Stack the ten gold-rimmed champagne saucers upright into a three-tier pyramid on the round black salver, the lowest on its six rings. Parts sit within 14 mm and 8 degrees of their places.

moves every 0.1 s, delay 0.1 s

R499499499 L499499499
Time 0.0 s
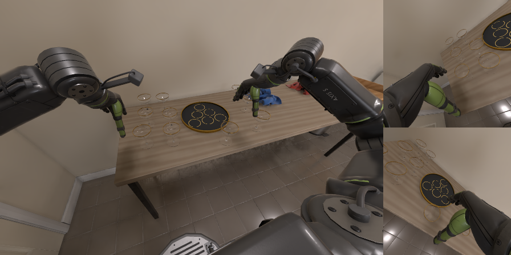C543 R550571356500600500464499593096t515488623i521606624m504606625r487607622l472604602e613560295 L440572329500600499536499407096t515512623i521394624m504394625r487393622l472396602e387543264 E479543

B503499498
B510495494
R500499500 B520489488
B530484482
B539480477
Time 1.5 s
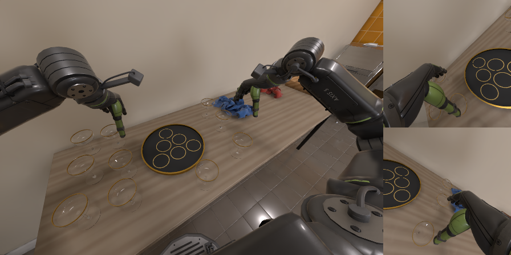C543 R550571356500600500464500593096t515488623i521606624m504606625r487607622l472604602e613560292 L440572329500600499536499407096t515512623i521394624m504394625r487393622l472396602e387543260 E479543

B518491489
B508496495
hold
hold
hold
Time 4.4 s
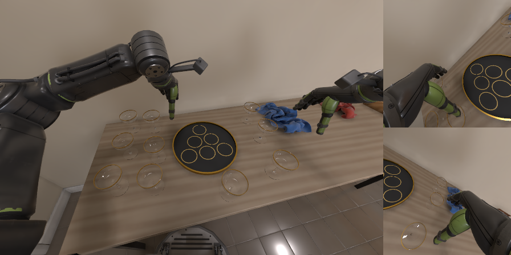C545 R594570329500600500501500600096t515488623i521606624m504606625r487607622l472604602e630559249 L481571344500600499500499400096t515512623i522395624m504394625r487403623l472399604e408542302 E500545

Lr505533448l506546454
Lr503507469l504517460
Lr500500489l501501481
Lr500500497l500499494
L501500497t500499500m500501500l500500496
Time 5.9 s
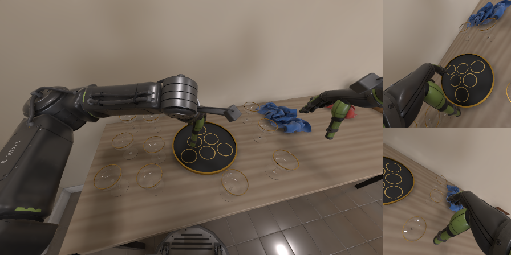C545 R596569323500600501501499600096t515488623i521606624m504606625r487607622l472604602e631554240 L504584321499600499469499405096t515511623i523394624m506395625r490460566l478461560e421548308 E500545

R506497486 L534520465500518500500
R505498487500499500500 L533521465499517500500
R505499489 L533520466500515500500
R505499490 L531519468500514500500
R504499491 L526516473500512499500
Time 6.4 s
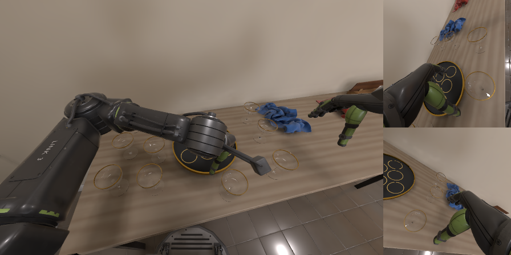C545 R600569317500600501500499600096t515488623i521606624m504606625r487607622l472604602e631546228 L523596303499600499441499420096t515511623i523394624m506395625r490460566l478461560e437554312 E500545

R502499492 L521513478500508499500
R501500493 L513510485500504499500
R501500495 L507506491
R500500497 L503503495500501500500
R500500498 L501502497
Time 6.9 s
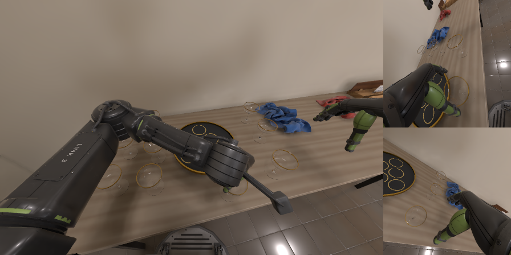C545 R602570313500600501500499600096t515488623i521606624m504606625r487607622l472604602e630542221 L534603293499600499431499428096t515511623i523394624m506395625r490460566l478461560e448559312 E500545

hold
hold
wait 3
R498498499 L499498499
R497497499 L498498499
hold
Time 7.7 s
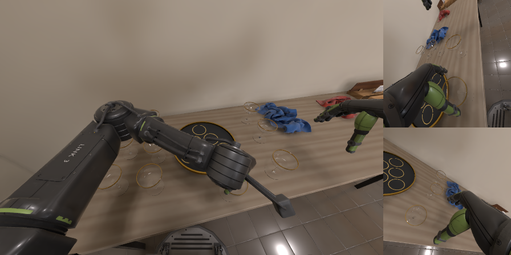C545 R602570313500600501500499600096t515488623i521606624m504606625r487607622l472604602e629542220 L534603292499600499430499429096t515511623i523394624m506395625r490460566l478461560e449559311 E500545

hold
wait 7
L498505500
L498511500
L498515500
L498516500e501506499
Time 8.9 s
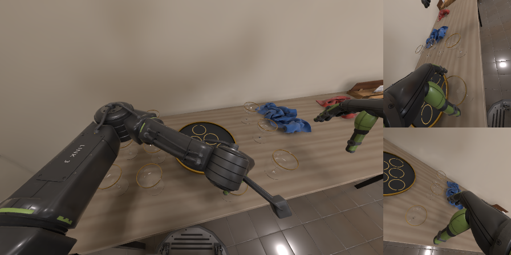C545 R602570313500600501500499600096t515488623i521606624m504606625r487607622l472604602e630542221 L534606292499600499430499429096t515511623i523394624m506395625r490460566l478461560e448560311 E500545

L499514500
L499510499
L499505499
hold
hold
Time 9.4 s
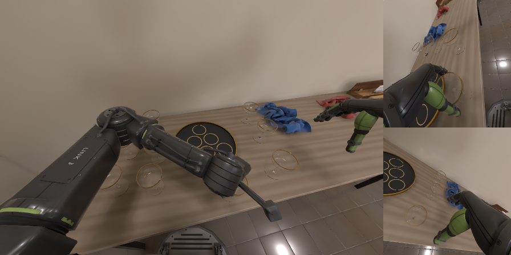C545 R602570313500600501500499600096t515488623i521606624m504606625r487607622l472604602e630542221 L534612292499600499430499428096t515511623i523394624m506395625r490460566l478461560e448563311 E500545

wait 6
L499500499t500488501i500509501m500507500
Lt500483501i500515501m500512500
L499500500t500485501i501514501m500512500
L499500500t500499500i501511500m500512500
Lt500494500i500501500m501500500l501500499
Lt500487501i499501501m500501500r500499498l501499498
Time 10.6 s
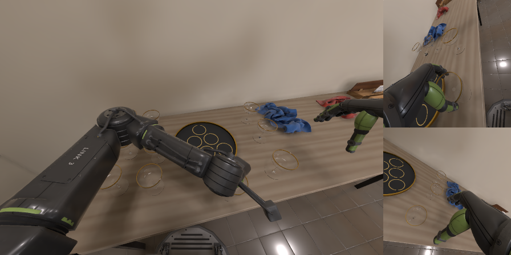C545 R602570313500600501500499600096t515488623i521606624m504606625r487607622l472604602e630542221 L534613292499600499430499429078t515500624i524408625m506406625r490460566l478461560e448564311 E500545

Lt500479501i499503501m500502500r500500497l501500497
Lt501482500i499507501m500506500l501500497
L499494500t501485500i499509501m500508500r500500497
L499487500r500500497l500500497
L499476501
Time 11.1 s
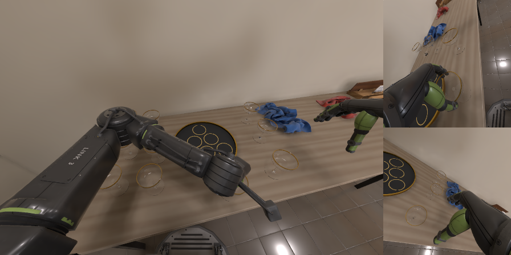C545 R602570313500600501500499600096t515488623i521606624m504606625r487607622l472604602e630542221 L533612292499600499430499428077t515496624i524406626m506404625r491460563l480461557e448563311 E500545

R499499499 L498466503r499500497l500500498
L496458508r499500497l500499498
L494454515
L491459526r500499498l500499498
L488469536e477485500
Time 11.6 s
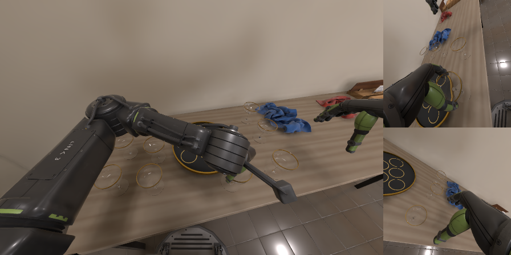C545 R602570313500600501500499600096t515488623i521606624m504606625r487607622l472604602e629542221 L532594296499600499430499429077t515497624i523406626m506404625r490460559l479460553e445554312 E500545

L486485543e476493499
L484499547r500499499l500499499
L484508549
L484512548
L484513547501499499500t501485500r500499499
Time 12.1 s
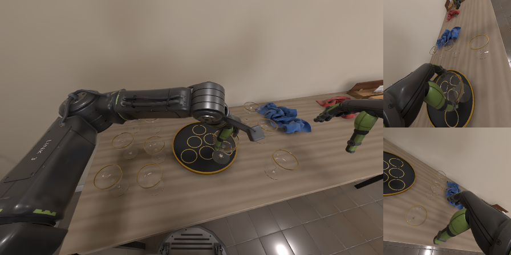C545 R602570313500600501500499600096t515488623i521606624m504606625r487607622l472604602e630542220 L525588320499600499430499429077t515497624i523406626m506404625r490459557l478459551e432552311 E500545

L484513546
L484513546501500500500
L485513546
L485513547e501507500
L484513547e502505500
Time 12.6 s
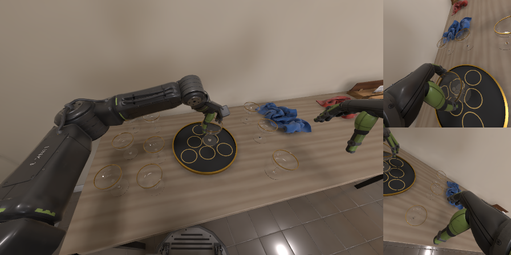C545 R602570313500600501500499600096t515488623i521606624m504606625r487607622l472604602e630542220 L518596346500600499430499429077t515497624i523406626m506404625r490458556l478459551e427559310 E500545

L484514546e506504501
L485513544e511505502
L487512538
L489510531
L493507521
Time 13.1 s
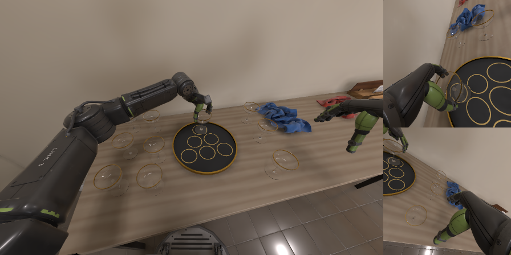C545 R602570313500600501500499600096t515488623i521606624m504606625r487607622l472604602e630542220 L510604371500600499430499428077t515497624i523406626m506404625r490458556l478459551e430562310 E500545

L495505512
L497503506
L498501503
hold
hold
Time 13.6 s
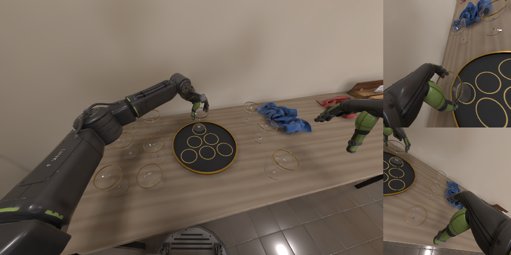C545 R602570313500600501500499600096t515488623i521606624m504606625r487607622l472604602e630542220 L508607378500600499430500428077t515497624i523406626m506404625r490458556l478459551e434564310 E500545

hold
hold
L499502498
L500505497
L500507497
L500505498
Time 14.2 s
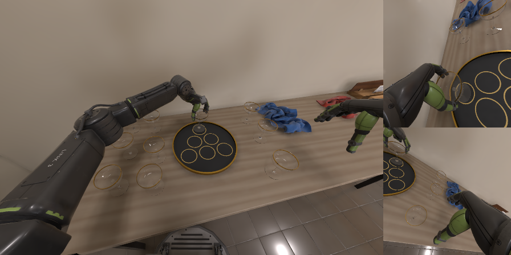C545 R602570313500600501500499600096t515488623i521606624m504606625r487607622l472604602e630542220 L508609378500600500430500428077t515497624i523406626m506404625r490458556l478459551e434565310 E500545

L499504498
L499502498
hold
L499499499
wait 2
Lt500489500i499507500m500506500r500499500
Lt500496500i500502500m500502500
L499498499t500501500i500499500m500499500r500501500
L499496499t500503500i500496500m500496500r500501500
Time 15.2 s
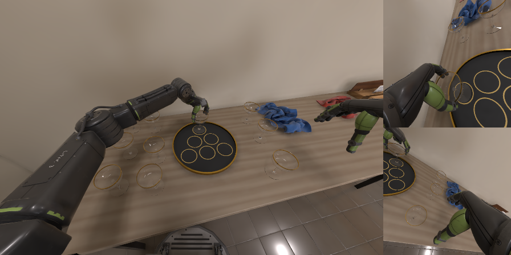C545 R602570313500600501500499600096t515488623i521606624m504606625r487607622l472604602e630542220 L508611377500600500430500428077t515497624i523406625m506404625r490457556l478459551e434566310 E500545

L499491499t500504500i500498501m500495500
L497484499t500513499i500490499m500490500r500500503l500500503
L487478500i500492499m500493500r500501504l500501503
L474475500i500495499r500501507l501502506
L460481500
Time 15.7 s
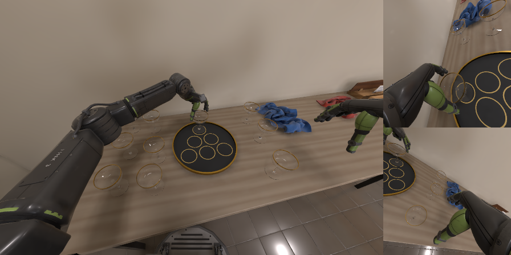C545 R602570313500600501500499600096t515488623i521606624m504606625r487607622l472604602e629542220 L506605377500600500430500428096t515510624i524395625m506394626r490459559l478459553e432563310 E500545

L449489501r500500504l500500503e464496492
L446496501l500500502e464499490
L446499501r500500502e465500488
L446502500
L446502501l500500501
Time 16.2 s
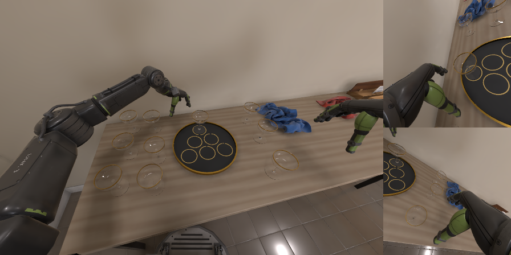C545 R602570313500600501500499600096t515488623i521606624m504606625r487607622l472604602e630542220 L481600378500600500430500428096t515512623i524395625m506394625r491459565l479461559e413562305 E500545

L447503501
L448503501
L453503500
L460504500500499501500
L472503500
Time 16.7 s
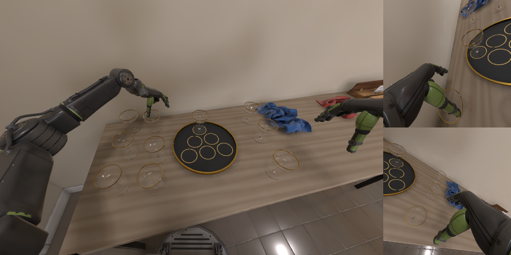C545 R602570313500600501500499600096t515488623i521606624m504606625r487607622l472604602e630542220 L453602379501600500430500428096t515512623i524395625m506394625r490460566l478461559e399564298 E500545

L482503500
L490502500
L495501499
hold
L499499499
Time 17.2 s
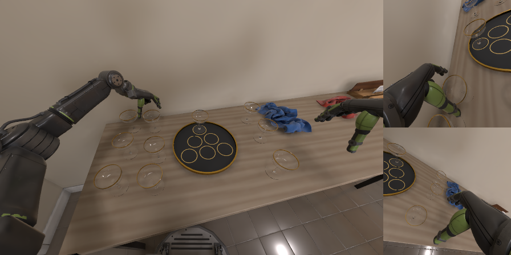C545 R603570313500600501500499600096t515488623i521606624m504606625r487607622l472604602e630542220 L444604379500600500431500428096t515512623i524395625m506394625r490460566l478461559e396565295 E500545

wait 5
L500498499
hold
L500499499
hold
hold
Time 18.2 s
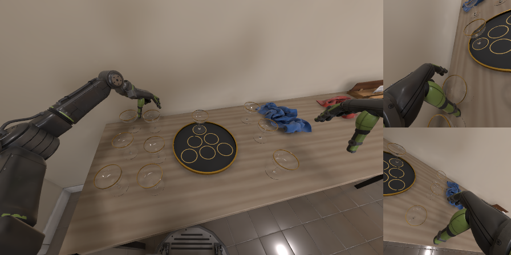C545 R602570313500600501500499600096t515488623i521606624m504606625r487607622l472604602e630542220 L444604379500600500431500428096t515512623i524395625m506394625r490460566l478461559e396565295 E500545

L500504499
L501510499e500500500
L501514499e500503499
L500514499
L500512499
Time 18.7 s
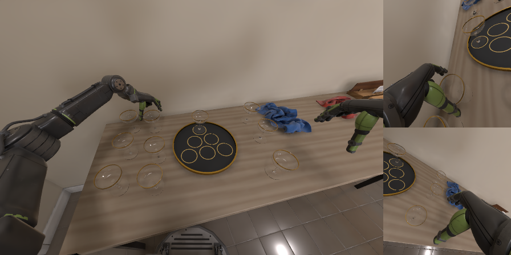C545 R602570313500600501500499600096t515488623i521606624m504606625r487607622l472604602e630542220 L444609379500600500431500428096t515512623i524395625m506394625r490460566l478461559e396566295 E500545

L499508499
L499503499
hold
hold
L499500499t500489501i500512501m500512500
hold
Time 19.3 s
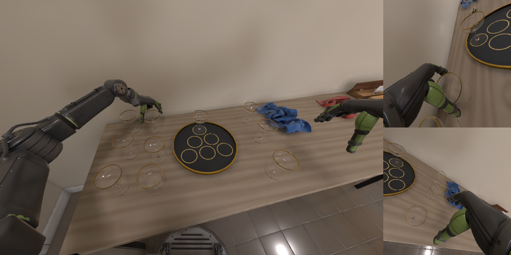C545 R602570313500600501500499600096t515488623i521606624m504606625r487607622l472604602e630542220 L445612379500600500431500428096t515512623i524396625m506394625r490460566l478461559e396568295 E500545

L499500499t500487501i500511500m500511500
Lt500489500i500496500m500511500
Lt500496501i500500501m500501500
Lt500492502i500505501m500502500r500500497l501500498
Lt500488502i499511501m500504500
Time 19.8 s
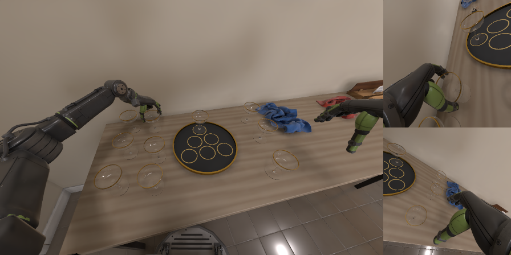C545 R603570313500600501500499600096t515488623i521606624m504606625r487607622l472604602e630542220 L444613379500600500431500428080t515500624i524404626m506407626r490460566l478461559e396568295 E500545

Li499508501l501500497
L500494499t501487500i499507500m500506499r499500497
L500486499500501500500l500500498
L502474498500502499500r500500497l500500498
L505464496500504499500m500505500r500500497l500500498
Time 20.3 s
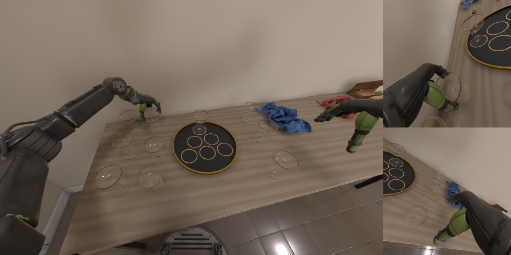C545 R602570313500600501500499600096t515488623i521606624m504606625r487607622l472604602e630542220 L445609379500600500430500429077t515499625i524406626m506407625r490460561l479461556e396567295 E500545

L512457494500505500500
L519454491500507500500r500499497l500499498
L528457486500508500500e507480506
L535464483500508500500e510482508
L541472481500508500500t500489501r500499499l500499498e513487509
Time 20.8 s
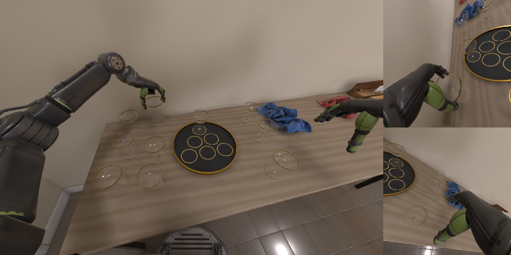C545 R602570313500600501500499600096t515488623i521606624m504606625r487607622l472604602e630542220 L455587375500600500422500438077t515498625i524406625m506407625r490459557l478460553e399558298 E500545

L545479479500509500500e515491509
L546487478500509500500e517494510
L548492478500509500500r499499499e519497510
L547496478500509499500e521497511
L547498478500510499500
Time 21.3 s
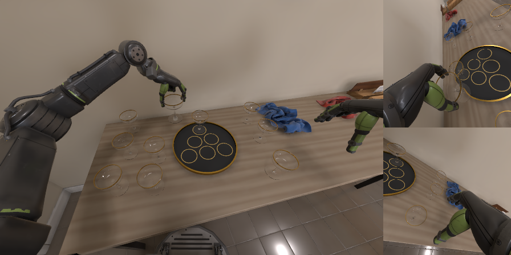C545 R602570313500600501500499600096t515488623i521606624m504606625r487607622l472604602e630542220 L481579364499600500413500452077t515499625i524406625m506407625r490458556l478459551e407554303 E500545

L545507478500509500500
L540519480500508500500
L525534487500508499500
L511545494500508499500
L502545498500507500500
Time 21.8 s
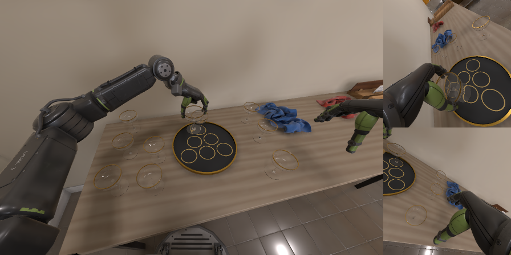C545 R602570313500600501500499600096t515488623i521606624m504606625r487607622l472604602e629542220 L500590355500600500406500467077t515499625i524406625m506407625r490458556l478459551e416558307 E500545

L499538499500505500500e501519498
L499526499e500513498
L499516499500501500500e499507498
L499508499
L498504499
